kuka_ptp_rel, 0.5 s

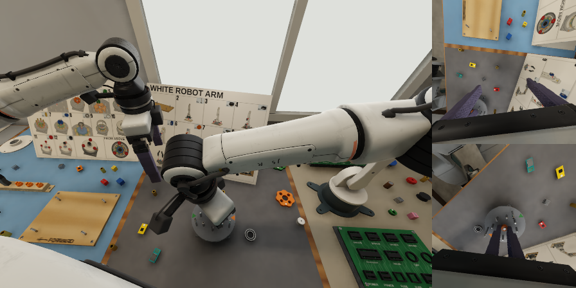R joints 99 -9 -101 100 -91 85 -41, 325 86 68, 18 -10 -98, 50 87 0, 17. L joints 83 63 -70 119 94 -103 -5, 390 280 149, 0 0 -100, 87 50 0, 128. Torso joints 324. Base. Head 18 44. Camera 148 25 497, 69 22 -69, 31 -95 0

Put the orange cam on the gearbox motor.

R: PTP_REL {A1 -0.30, A2 -0.16, A3 -0.44, A4 -0.08, A5 -0.39, A6 -0.27, A7 0.18}
R: GRIP(31.6)
L: PTP_REL {A1 -0.01, A2 -0.01, A3 0.00, A4 -0.08, A5 0.00, A6 0.00, A7 -0.07}
